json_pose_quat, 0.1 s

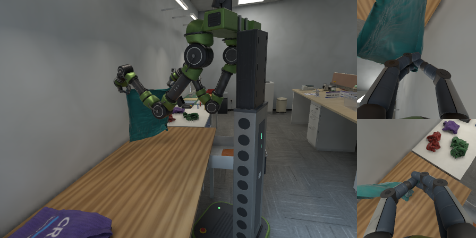R 573 -148 1236, 67 -32 -67, -43 -91 0, 0, tips 0 -5 145, 12 -2 146, -12 4 147. L 725 185 1235, 40 -63 -67, 82 58 -6, 0, tips 0 2 144, 12 0 146, -12 -4 147. Base. Camera -444 1118 1411, 58 -77 -27, -80 -59 -6
{"right": {"position": [0.573, -0.148, 1.236], "rotation": [0.088, 0.891, -0.199, 0.398], "gripper": 0.000, "thumb": [0.000, -0.005, 0.145], "index": [0.012, -0.002, 0.146], "middle": [-0.012, 0.004, 0.147]}, "left": {"position": [0.725, 0.185, 1.235], "rotation": [0.349, 0.408, 0.816, -0.214], "gripper": 0.000, "thumb": [0.000, 0.002, 0.144], "index": [0.012, 0.000, 0.146], "middle": [-0.012, -0.004, 0.147]}, "base": [0.000, 0.000, 0.000]}

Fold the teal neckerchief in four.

{"right": {"position": [0.568, -0.148, 1.206], "rotation": [0.087, 0.892, -0.196, 0.398], "thumb": [0.000, 0.018, 0.131], "index": [0.012, -0.017, 0.136], "middle": [-0.012, -0.017, 0.136]}, "left": {"position": [0.723, 0.188, 1.204], "thumb": [0.000, -0.019, 0.131], "index": [0.012, 0.018, 0.136], "middle": [-0.012, 0.015, 0.137]}}
